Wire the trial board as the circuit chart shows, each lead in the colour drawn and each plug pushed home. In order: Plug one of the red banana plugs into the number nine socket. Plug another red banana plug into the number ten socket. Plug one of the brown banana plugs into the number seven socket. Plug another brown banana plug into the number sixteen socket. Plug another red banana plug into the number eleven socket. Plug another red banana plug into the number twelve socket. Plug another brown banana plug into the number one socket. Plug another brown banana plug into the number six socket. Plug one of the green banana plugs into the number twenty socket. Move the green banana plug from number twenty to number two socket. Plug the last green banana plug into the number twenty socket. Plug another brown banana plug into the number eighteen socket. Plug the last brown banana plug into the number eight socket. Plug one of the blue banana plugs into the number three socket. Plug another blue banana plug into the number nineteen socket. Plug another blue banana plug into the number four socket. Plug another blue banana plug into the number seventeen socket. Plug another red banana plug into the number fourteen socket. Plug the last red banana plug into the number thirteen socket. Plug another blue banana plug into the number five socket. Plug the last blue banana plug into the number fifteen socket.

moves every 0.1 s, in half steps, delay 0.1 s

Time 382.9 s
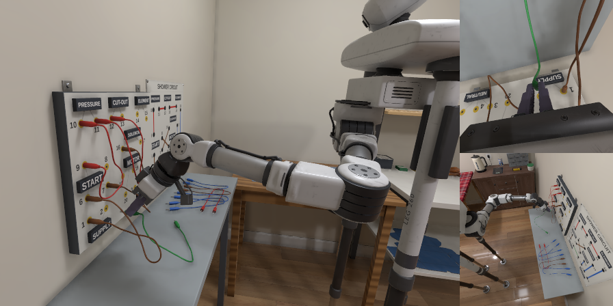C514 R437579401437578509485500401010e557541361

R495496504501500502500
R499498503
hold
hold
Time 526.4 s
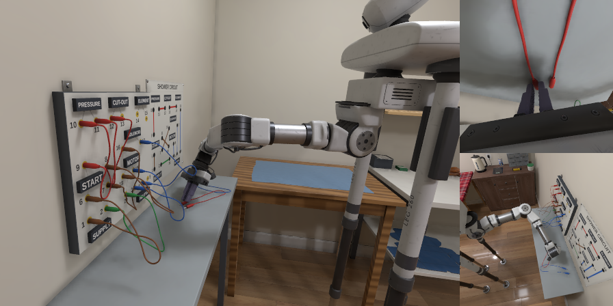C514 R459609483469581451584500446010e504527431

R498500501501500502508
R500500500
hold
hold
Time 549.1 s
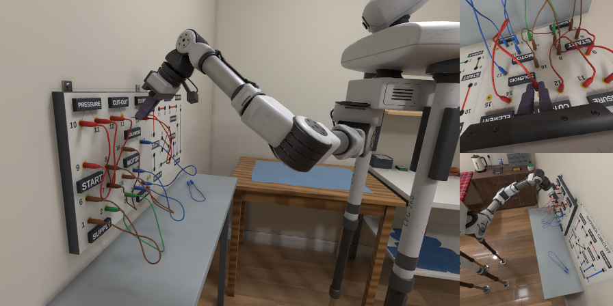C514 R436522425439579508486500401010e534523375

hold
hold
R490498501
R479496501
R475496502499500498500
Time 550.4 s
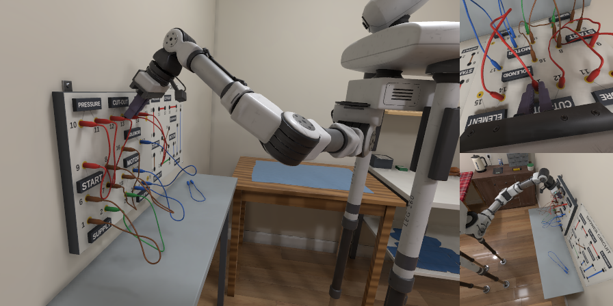C514 R429522425440580508486500401010e530521379

R492500501e499494503
R484500501501500502500e499494503
R480502502502500506500
R480502502501500510500
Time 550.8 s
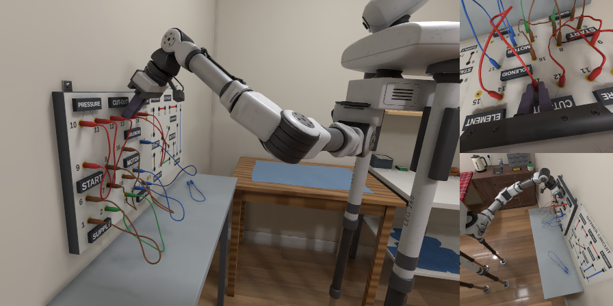C514 R428522426440580508486500401010e529520380

R480500502500500506500
R480500502500500500500
R480500502501500504500
R480502502501500508500
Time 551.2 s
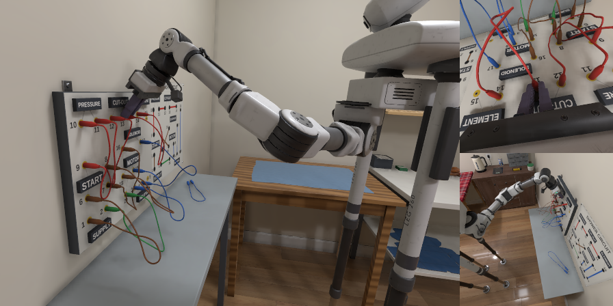C514 R427522426440580509486500401010e529520381

R480502502501500510500
hold
hold
R485500501501500504500
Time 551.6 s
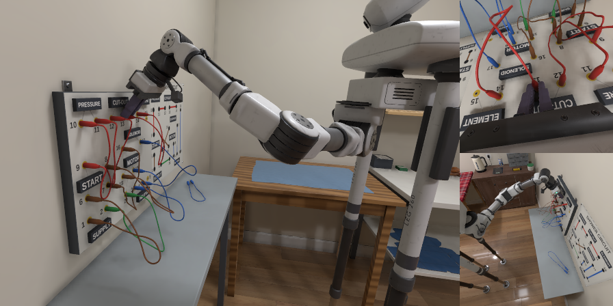C514 R426522426439579509486500401010e529521380

R490500501501500502500
R498500501500500500500
R504500499499500498500
hold
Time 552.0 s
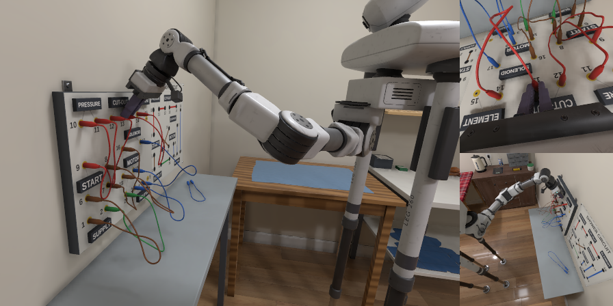C514 R426522426439579509486500401010e529521380

R504500501
hold
hold
R506500498499500498515
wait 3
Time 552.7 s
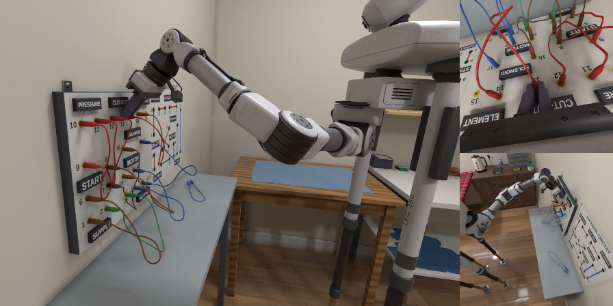C514 R426522426439579508486500401010e529521380

hold
R500500500
R510488499
R533462498
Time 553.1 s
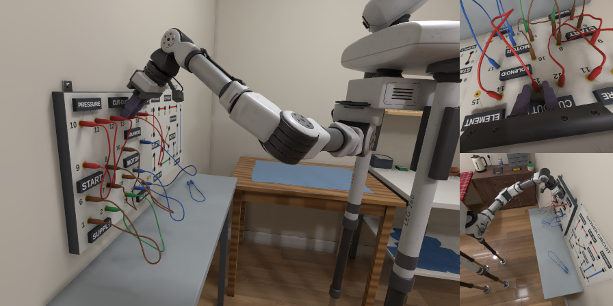C514 R427522426440579508486500401025e529521380

R562450497e530474475
R590458500500502500500
R587474528500506500500
R559488577499510498500
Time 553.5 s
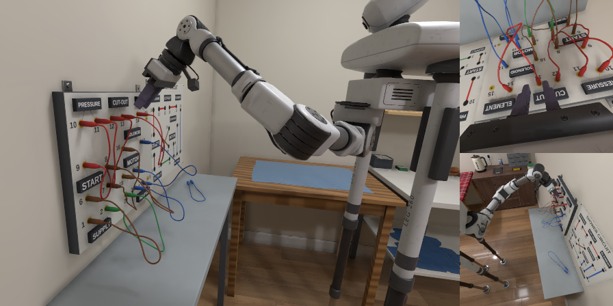C514 R440513425440579509486500401025e535517375

R532498611499514498500e471486528
R522502625499516498500e459482543
R521502622501516497500e457484548
R519500622501516497500e456486552
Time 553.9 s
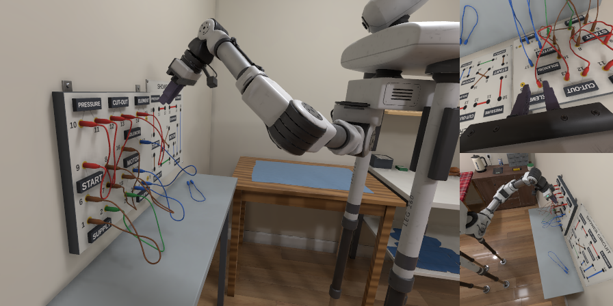C514 R449511446441580514476499403025e531515380

R519500622500516500500e457484556
R519502622500516500500e459484560
R519500622500516500500e459486566
R519500622500516500500e460484572
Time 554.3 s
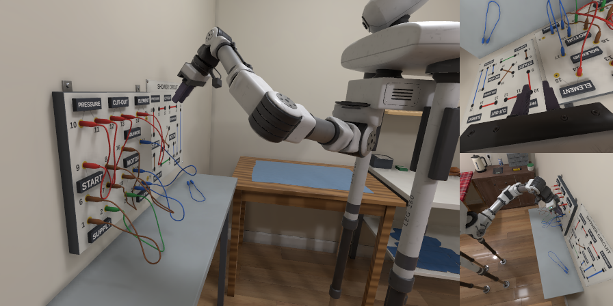C514 R453512473444580521465500406025e521511392

R518502620500516500500e465484573
R518504620500516500500e468486576
R518514618502518499500e470496575
R515530615502522499500e472510570
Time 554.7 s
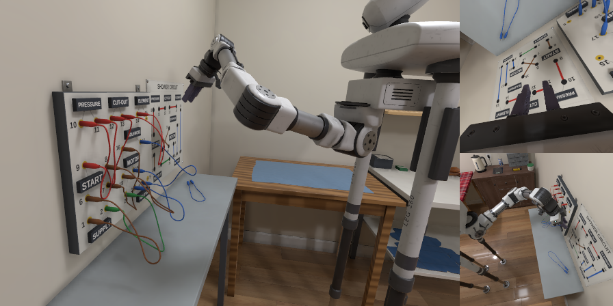C514 R457512500447580527454499411025e513507408

R511554604500524500500e476526556
R506576589500524500500e479542545
R502594569500526500500e482558529
R498608551500526500500e487568513
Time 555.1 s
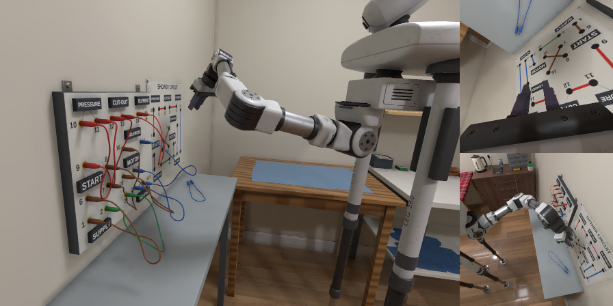C514 R459523523453581535440500420025e507512421

R495614537500526500500e492570502
R494616532499524498500e495570504
R493616530499524498500e499570503
R495616531500524500500e501570504
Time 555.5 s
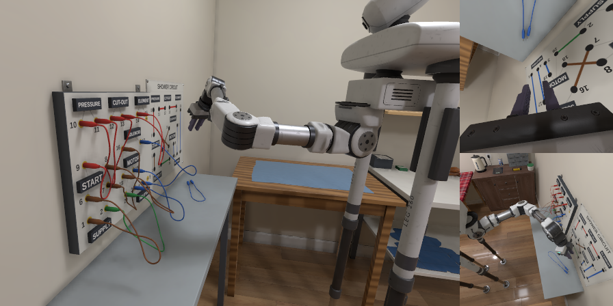C514 R458548532461581543426500433025e505527424

R495616529500524500500e503570510
R493616530500524500500e504566513
R494616525500522500500e507562515
R496616520500516500500e509560514
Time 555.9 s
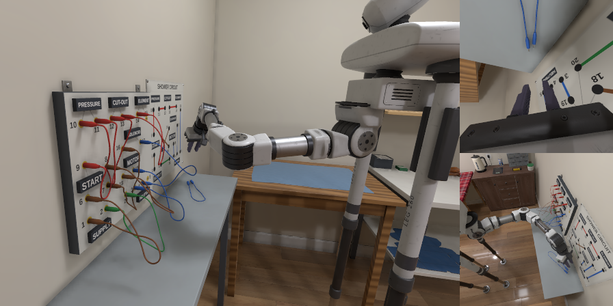C514 R458574539470581550414500448025e506542426

R496604514500510500500e509550510
R497580505500506500500e508538506
R500548500
R499522498
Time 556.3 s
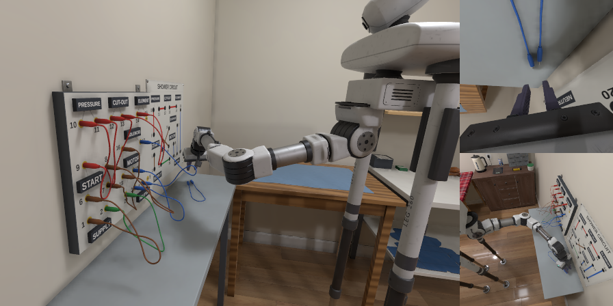C514 R457596543475581552410500457025e507553428

hold
hold
hold
hold
R509514489500502500490
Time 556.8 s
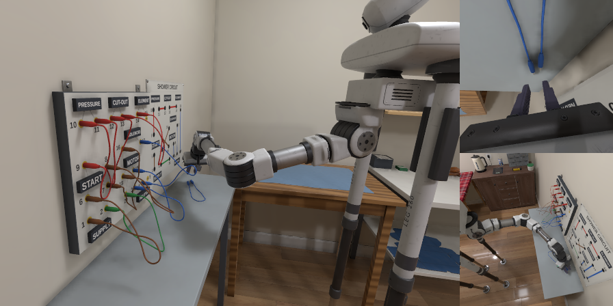C514 R457599542475581552410500457025e508555428

R517528475500504500500
R518532473500506500500
R517530475500506500500
R510518484
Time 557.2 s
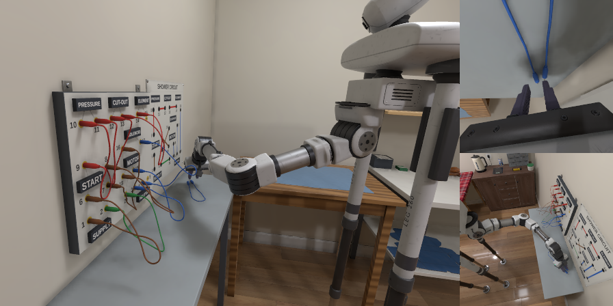C514 R460604538476581553408500460025e510558424

R504508494
R502510499
R500516500
R498520501
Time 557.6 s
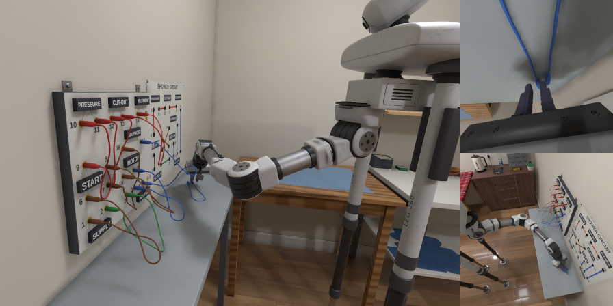C514 R462607537477581553408500460015e511560422

R498518501500500500534e501502502
R500510500
hold
hold
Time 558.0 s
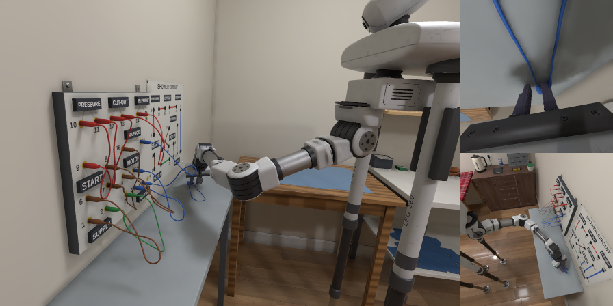C514 R461610537477581553408500460028e512561422

hold
hold
R500500500500500500469
hold
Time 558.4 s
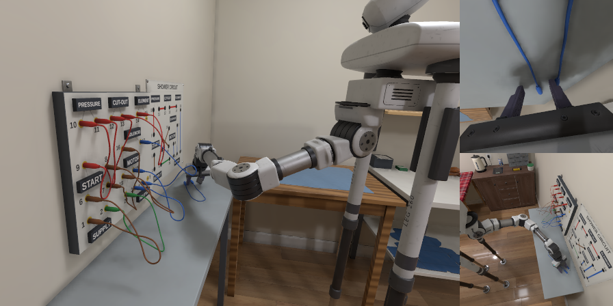C514 R461610537477581553408500460049e512561422

hold
hold
hold
hold
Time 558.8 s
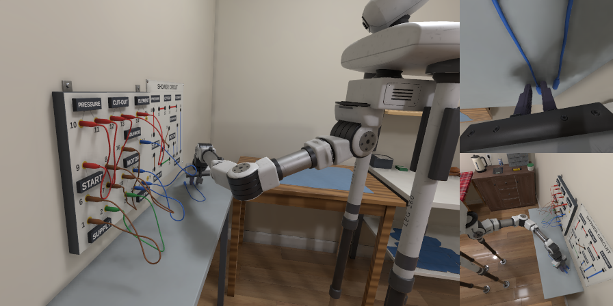C514 R461610537477581553408500460018e512561422

hold
R494500508
R491500518
R490500520
R489500518
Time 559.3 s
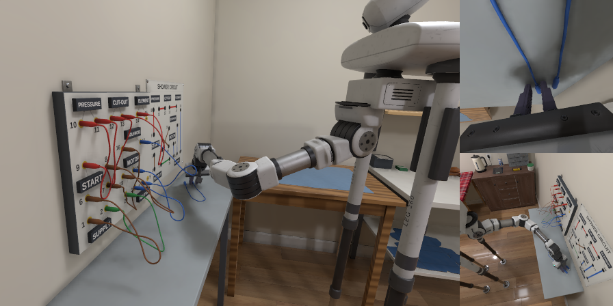C514 R460610538477581553408500460018e511561424

R493500511
hold
hold
R498500501500500500481
hold
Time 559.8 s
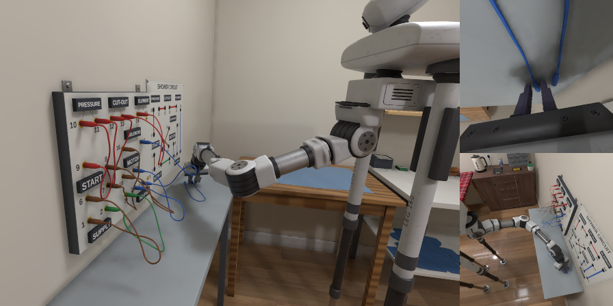C514 R459610541477581553408500460018e510561427

R500500500
hold
hold
hold
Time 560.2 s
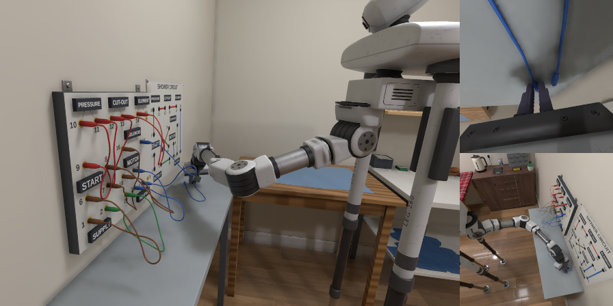C514 R459610541477581553408500460010e510560427

R510470491
R520436479e496472470
R530410469e495458459
R533396466499498498500e496454457
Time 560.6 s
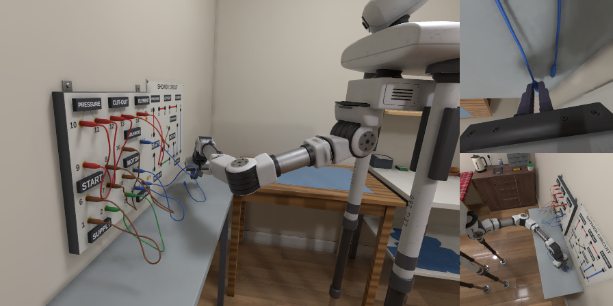C514 R462601538476581553408499460010e510558424

R530390463499492498500e497448459
R524390458499486498500e498448463
R517390455500478500500e500446466
R509390451500470500500e501444470
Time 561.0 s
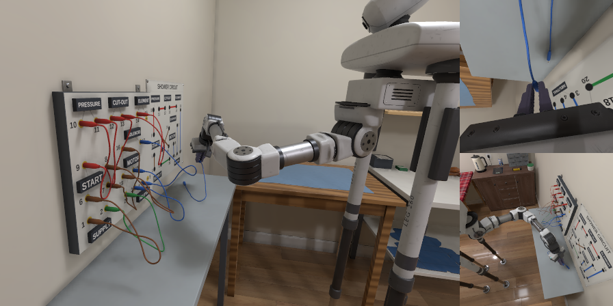C514 R467577529473581551412500453010e510547415

R502390447500462500500e501438477
R496392442500454500500e501430483
R491394442500448500500
R488394439500446500500e503422495
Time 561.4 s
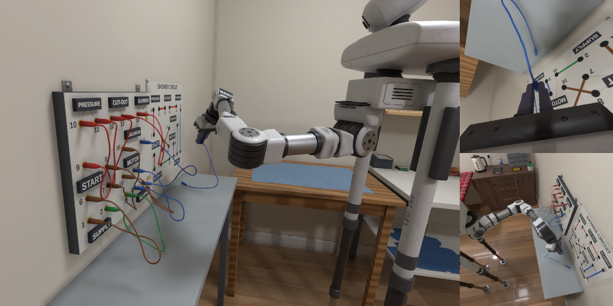C514 R467553517458581541430500428010e510534409

R490394436500446500500e506416498
R491400434500446500500e510420497
R490434423500450500500
R488478411500458500500
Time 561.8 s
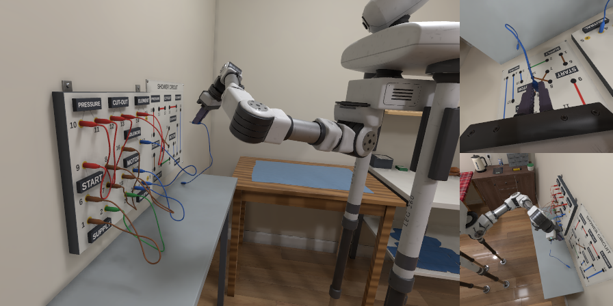C514 R465531502445581521465500406010e511517407

R488534411500474500500
R491578421500488500500e530550431
R492598425500494500500e536556431
R493598427
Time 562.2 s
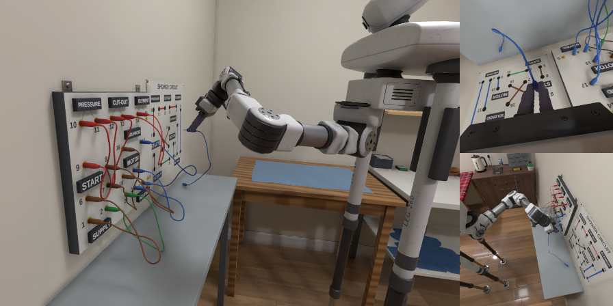C514 R463540484442581511482500402010e517520396

R493596427499496498500
R493596427e549562444
R489598428500496500500e554560447
R478594433500496500500e549554457
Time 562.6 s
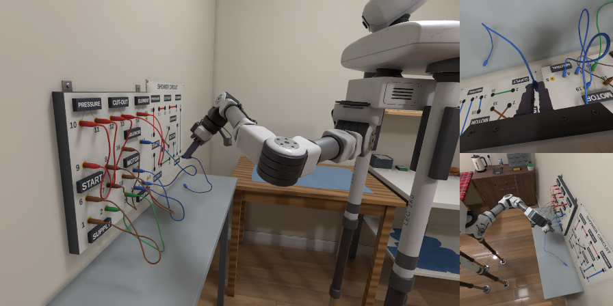C514 R461561468442581510484500401010e527534382

R447578454e521544487
R418558481500498500500e489526516
R422538498e475512527
R441518507e476502525
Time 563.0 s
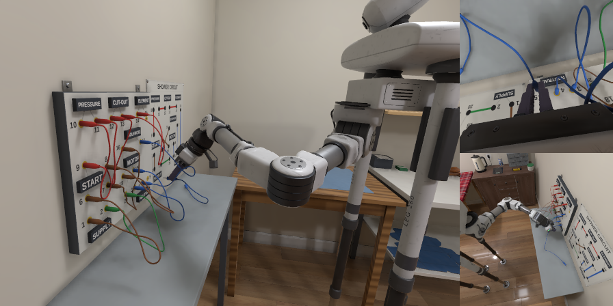C514 R449578460443581508486501401010e532544379

R466504505
R484500503
R494500502
hold
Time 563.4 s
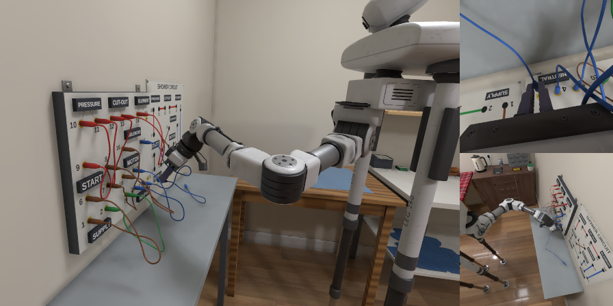C514 R442579461442581508486500401010e528544382

hold
hold
R490496503
R481492506
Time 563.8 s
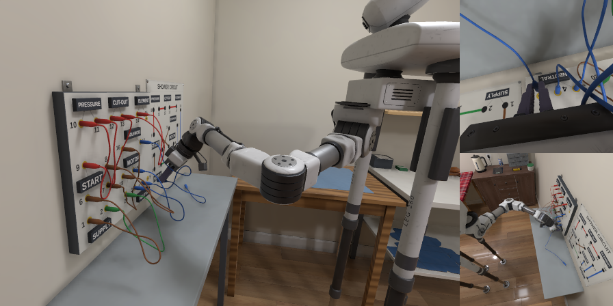C514 R442579461442581508486500401010e528544382

R477494506
R478500503
R482504502
R486506502
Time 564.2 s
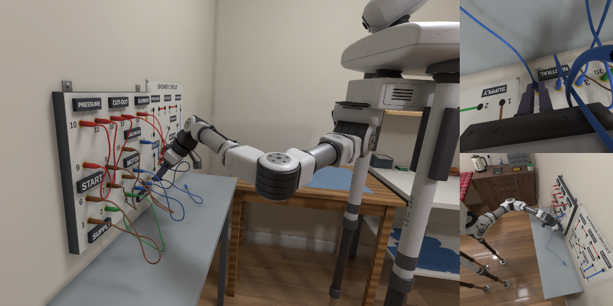C514 R437579462442581508486500401010e526543385

R490504501
R492500501
R492500501
hold
